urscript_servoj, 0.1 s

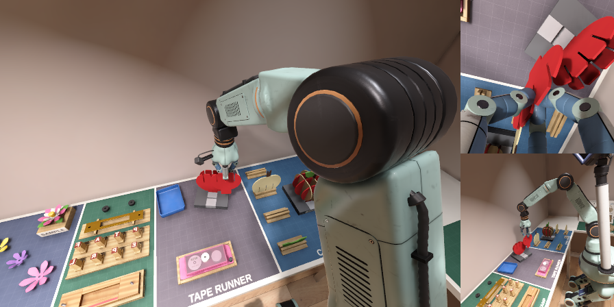R joints -10 17 95 -3 57 25, 476 83 190, 1 -1 -100, 97 -24 1, 0, tips 0 -10 146, 6 4 146, -6 4 146. Torso joints 216. Base. Camera 55 187 689, 71 -20 -68, -28 -96 0
servoj([-0.1760, 0.3034, 1.6592, -0.0453, 1.0026, 0.4445])
rq_move(255)
set_thumb([0.000, -0.010, 0.146])
set_index([0.006, 0.004, 0.146])
set_middle([-0.006, 0.004, 0.146])
set_torso([0.216])
set_base([0.000, 0.000, 0.0000])

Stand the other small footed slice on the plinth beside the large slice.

servoj([-0.2411, 0.3804, 1.5578, -0.0547, 1.0182, 0.5649])
set_thumb([0.000, 0.001, 0.140])
set_index([-0.009, -0.005, 0.136])
set_middle([0.009, -0.005, 0.136])
